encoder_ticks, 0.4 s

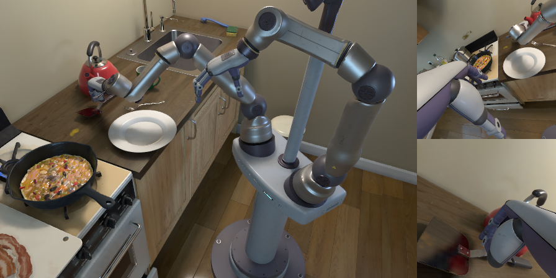R joints 22 34 94 -105 56 125, 576 -629 37, 11 -39 -91, 24 -88 40, 0, tips 24 49 88, 22 52 137, 5 36 98, -11 31 88. L joints -67 9 91 -32 70 42, 318 -40 324, 0 0 -100, -89 47 0, 106, tips 17 12 136, 28 -115 137, 5 -116 138, -18 -116 134. Camera 778 627 840, -41 -64 -65, -86 51 4
2296,2435,3119,850,2689,3465,0,24,49,88,22,52,137,5,36,98,-11,31,88,1289,2156,3078,1686,2842,2522,106,17,12,136,28,-115,137,5,-116,138,-18,-116,134

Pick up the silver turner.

2304,2441,3130,833,2688,3486,0,24,49,89,23,52,137,5,36,99,-11,31,88,1289,2156,3078,1686,2842,2522,106,17,12,136,28,-115,137,6,-116,138,-18,-116,134
